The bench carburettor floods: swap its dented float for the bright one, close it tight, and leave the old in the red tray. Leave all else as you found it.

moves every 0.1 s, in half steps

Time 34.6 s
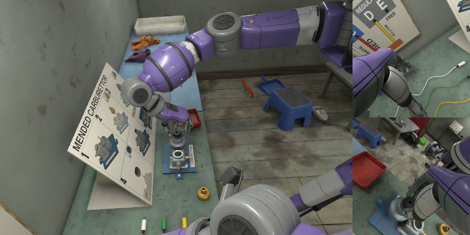C540 R494630383500600500598500519025t515526625i524566625m507565625r490543556e531560405 L491605278500600500600500503096t515512623i521394624m504394625r487393622e570555225

R500500502500596500500t500497500i500504500m500504500e513508543
R500500502500608500500t500496500i500504501m500505500r500498504
R500500502500610500500r500499505
R500500500498612500500r500499505e542498597
R500498500498614500500i500501500r500499505
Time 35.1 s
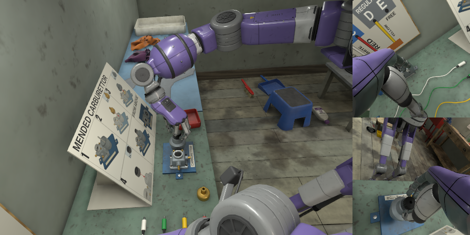C540 R494630383500600501575501433034t515522624i524571626m507571625r490542561e537561422 L491606278500600500600500503096t515512623i521394624m504394625r487393622e570555225

R500498500498612500500r500499505e561486600
R500498500500612502500r500499504
R500498500500610502500
R502500500498608502500e563472570
R502500500498596502500
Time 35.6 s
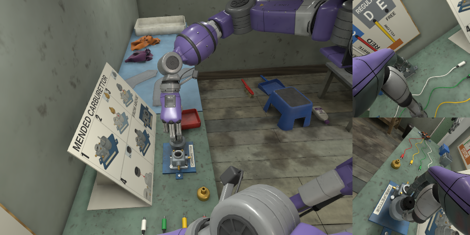C540 R494631384501600502486502401035t515522624i524572626m507571625r490540566e552557444 L491606278500600500600500503096t515512623i521394624m504394625r487393622e570555225

R500498498498574502500e526456527
R500498498498560502500
R500498500500554502500
R502500500500552500500e506474503
R503500496498552500500e507502505
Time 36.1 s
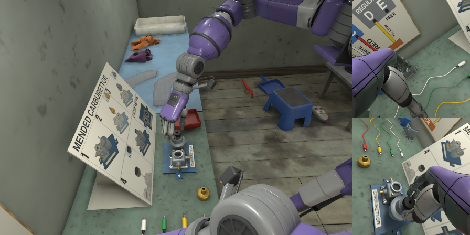C540 R494630384500600501434501424035t515522624i524572626m507571625r490540566e556547448 L491605278500600500600500503096t515512623i521394624m504394625r487393622e570555225

R500500498498552500500
R500502500500554500500
R498498500502562500500
R500500500502578500500
R498498500500594502500
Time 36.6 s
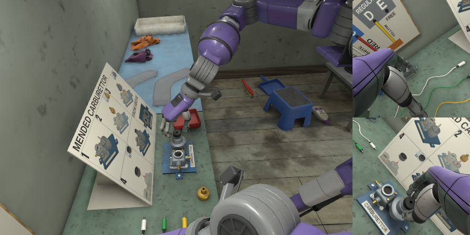C540 R494630383501600501405501469035t515522624i524572626m507571625r490540566e557553449 L491605278500600500600500503096t515512623i521394624m504394625r487393622e570555225

R498498500500606502500
R498500500500610502500e443524441
R498500498502612500500
R498500498502608500500
R500502498502594498500e451522430
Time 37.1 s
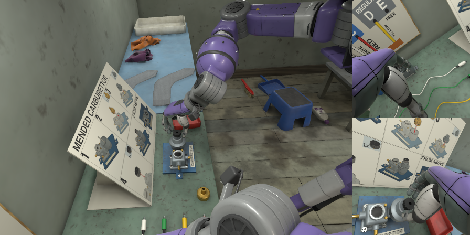C540 R494630383499600499420500560035t515522624i524572626m507571625r490540566e545561435 L491605278500600500600500503096t515512623i521394624m504394625r487393622e570555225

R502502500502570498500
R502500500502540498500
hold
hold
Rt500501500i500498500m500499500
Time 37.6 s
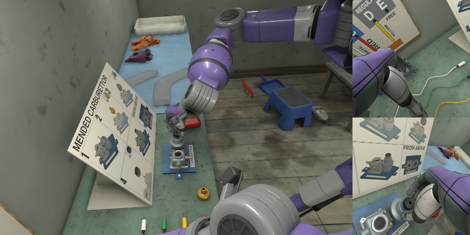C540 R494630383500600500444500583035t515522624i524572626m507571625r490540566e540563428 L491605278500600500600500503096t515512623i521394624m504394625r487393622e570555225

Rt500506500i500494500m500495500
Ri500494500
Rt500505500i500494500m500495500
Rt501500500i500494500m500495500
Rt500499500i500494500m500495500
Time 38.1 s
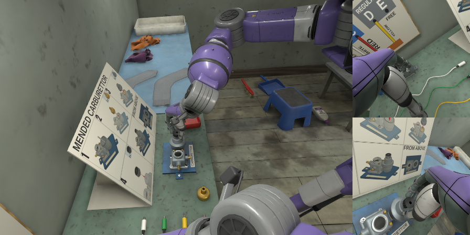C540 R494630383500600501444500583024t515526625i524564626m507565626r490540566e540563427 L491605278500600500600500503096t515512623i521394624m504394625r487393622e570555225

R500502500t500504499i500497499m500499499
Rt501511497i499496498m499498498r500500498
Rt501516496i499495498m499495498r500500497
R500500500500484500500t501516496i499493498m499494498r500500497
R500500500500462500500t501512497i499493498m500495498r500500497
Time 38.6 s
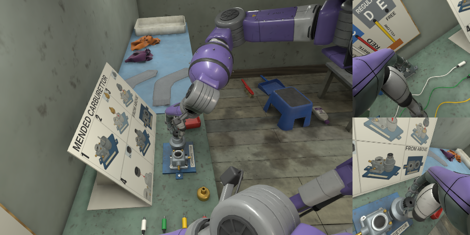C540 R494630383500600501438500578021t515528624i524563626m506564625r490540563e541563428 L491606278500600500600500503096t515512623i521394624m504394625r487393622e570555225

R500500502498432500500r500500497e530480550
R500500502498408500500t501512497m500495498r500500497
R500500500500392500500t501514497m500494498r500500497e556472573
R502500500500388500500t501514496i498493498r500501497
R502500500498392500500
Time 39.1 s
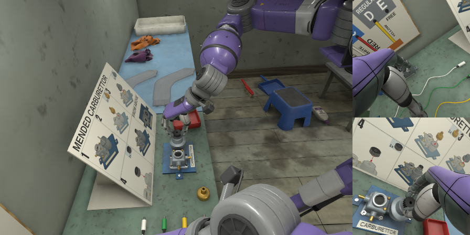C540 R494630383501600501400500504021t515528624i524564626m506564625r490541558e552557443 L491605278500600500600500503096t515512623i521394624m504394625r487393622e570555225

R502502500498392500500r500501498e547472545
R502500500498406500500
R500500500498426500500e507462507
R500500500498442500500t500513497i499491498r500501499
R500500502500448500500
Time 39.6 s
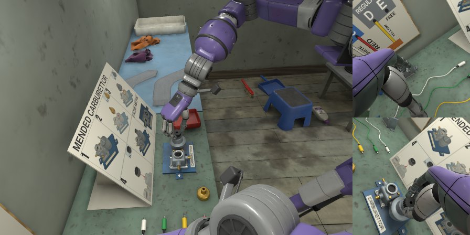C540 R494630383500600500421500438021t515528624i523564626m506564625r490542556e557549449 L491606278500600500600500503096t515512623i521394624m504394625r487393622e570555225

R500500502500448500500
R500502502500446500500e496512497
R500502502500446500500
R500500502500444500500
R500502502500438500500
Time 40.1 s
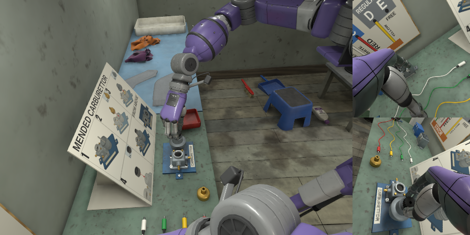C540 R494630383500600500460500408021t515529624i524564626m506564625r490543556e556552448 L491605278500600500600500503096t515512623i521394624m504394625r487393622e570555225

R500502500500422500500
R500502500500404500500e455530454
R500502500500390498500
R500502500500388498500
R502502500502388500500e437514410
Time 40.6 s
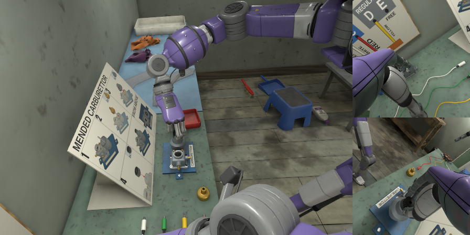C540 R494630383500600499545499411020t515528624i524564626m506564625r490543556e545560435 L491605278500600500600500503096t515512623i521394624m504394625r487393622e570555225

R502502500502384500500
R502502500502388498500
R502502500502384498500e455500399
R502502500504386501500
R500500500504392501500
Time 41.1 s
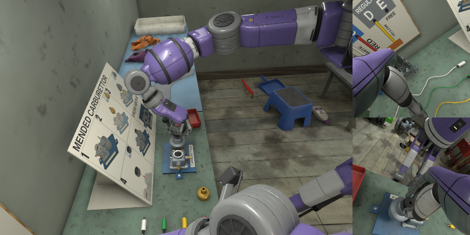C540 R494630383500600499599500489021t515528625i524563626m506563625r490543556e533561411 L491606278500600500600500503096t515512623i521394624m504394625r487393622e570555225

R500500502504404501500t499514496m500496499e486488455
R500500502504426501500
R502500500504456501500
R502502500502482498500
hold
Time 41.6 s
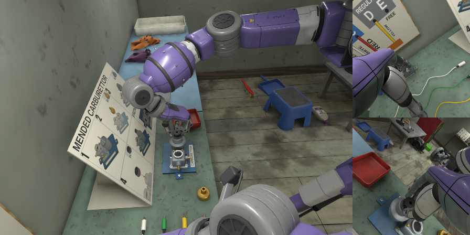C540 R494630384500600500594500534021t514527624i524563626m506563625r490543556e531559405 L491605278500600500600500503096t515512623i521394624m504394625r487393622e570555225

hold
R500500500502504500500t500512497i499495498m500497499
R500502500502510500500t500504499i500498499m500499499
R502502500500528500500t500499500i500501500m500501500
R502500500500552500500t500499500i500501500m500501500
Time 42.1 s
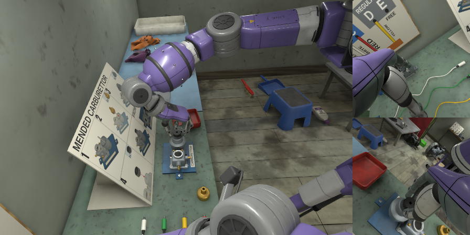C540 R495630384500600500598500521023t514525625i524563626m506564625r490543556e531559405 L491605278500600500600500503096t515512623i521394624m504394625r487393622e570555225

R500500500500578500500t500498500i500502500m500502500e508508526
R500500502500598500500t501498500i500503500m500503500
R500500502500608500500t501495500i500507500m500506500r500499502
R500500502500610500500t501497500i500507500r500499505e534498585
R500500502500610500500m500504500r500499505
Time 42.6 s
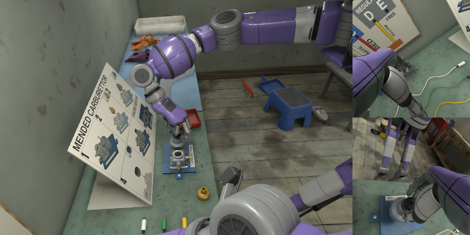C540 R494630384500600501578500437035t515521625i524571626m506570625r490542559e536561419 L491605278500600500600500503096t515512623i521394624m504394625r487393622e570555225

R498498500500612502500t500501500i500501500r500499506
R500498500500612502500t500501500r500499505e563488601
R500496500498612502500r500499504
R500498502498614502500e565474581
R500500500498606502500
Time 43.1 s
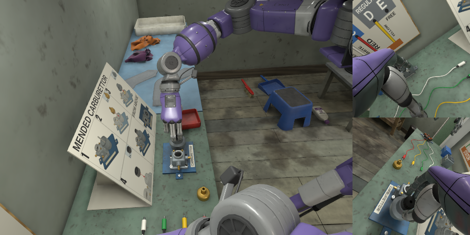C540 R494630384500600502490502401034t515522625i524571626m506572625r490540565e550557442 L491606278500600500600500503096t515512623i521394624m504394625r487393622e570555225

R500498500498586502500
R500498498498570502500e522460522
R500498498498558502500
R502498500500554500500
R504500499500554500500e507484505
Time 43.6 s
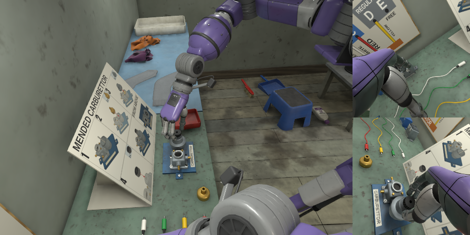C540 R494630384500600501436501423034t515522625i524571626m506572625r490540565e556548448 L491605278500600500600500503096t515512623i521394624m504394625r487393622e570555225

R502500498498552500500e512512510
R500500500498554500500
R498500500500558500500
R498500500502572500500
R498500500502588502500
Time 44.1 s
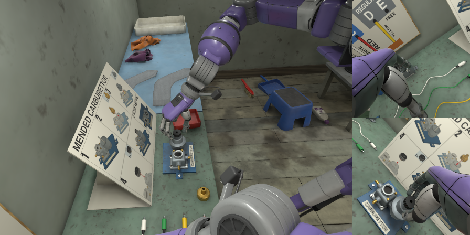C540 R495630384501600500405501468034t515522625i524571626m506572625r490540566e558553449 L491605278500600500600500503096t515512623i521394624m504394625r487393622e570555225

R496498499500600502500e467528470
R498498500500608502500
R498500500500612500500e439524434
R500500498502610500500
R500500498502598498500e445518429
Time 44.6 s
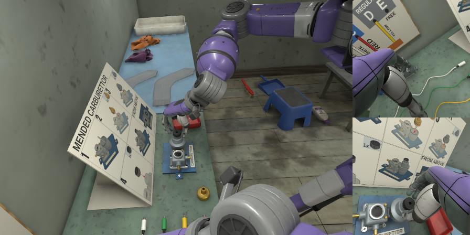C540 R494630383499600499419500559034t515522625i524571626m506572625r490540566e546560437 L491605278500600500600500503096t515512623i521394624m504394625r487393622e570555225

R502502498502580498500
R500500500502552498500
R502502500502522498500
hold
hold
Rt500502500i500498500m500499500
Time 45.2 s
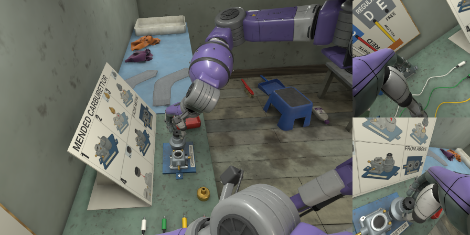C540 R494630383500600500441500581034t515522625i524571626m506572625r490540566e541562428 L491605278500600500600500503096t515512623i521394624m504394625r487393622e570555225

Rt500506500i500494500m500495500
R498500500i500494500
Rt500505500i500494500m500495500
Rt500500499i500494500m500495500
Rt501500500i500494500m500495500
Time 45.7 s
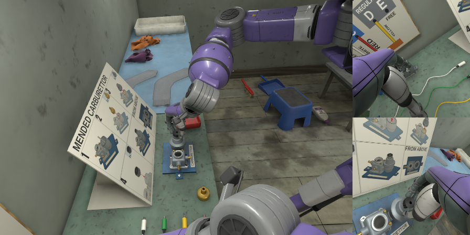C540 R494630383500600500441500581023t514526624i524564626m506565625r490540566e541562428 L491605278500600500600500503096t515512623i521394624m504394625r487393622e570555225

Rt501502499i500498499m500499500
Rt501509498i499497498m500499499
Rt501515497i499495498m500497498r500500497
R500500498t501517496i499492498m500494498
Rt502515496m500494498r500500497
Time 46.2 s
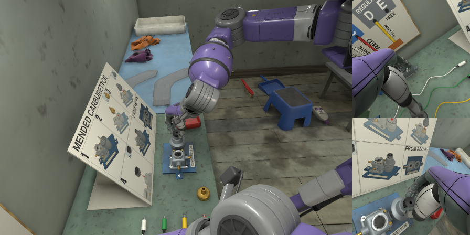C540 R494630383500600500441500581021t515528624i524563626m506564625r490540563e541562428 L491605278500600500600500503096t515512623i521394624m504394625r487393622e570555225

R500500500500482500500r500500497
R500500500500458500500i498491497
R500500500500428500500r500500497e532480550
R500500500498406500500
R500500500498392500500r500501497e558472573
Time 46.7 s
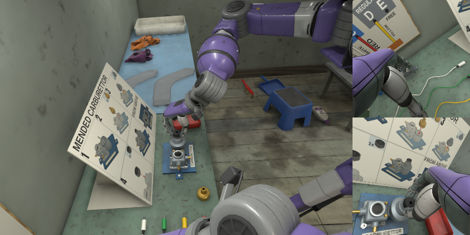C540 R494630383500600500407500537020t515528624i524563625m506564625r490540559e547559437 L491605278500600500600500503096t515512623i521394624m504394625r487393622e570555225

R500500500500390500500
R502500500500388500500
R502502500498386500500t501515496i499492498r500501499e540462538
R502500500498404500500
R502500500498428500500
